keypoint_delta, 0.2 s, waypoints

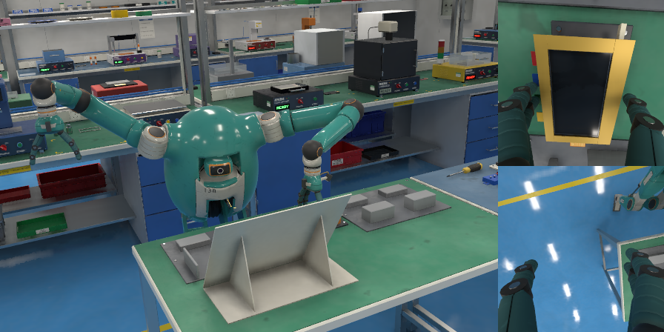R -680 501 1623, 1 100 -1, 96 0 27, 126, tips 0 -75 146, 12 74 147, -12 74 147. L 193 776 1697, 0 100 2, 43 2 -90, 126, tips 0 73 146, 12 -72 147, -12 -72 147. Base. Camera 824, -2 33 94, 100 5 0

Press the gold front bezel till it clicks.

R500500500i500500500m500500500 L500494500498500504502500496t500500500i500501500m500500500 B500500500
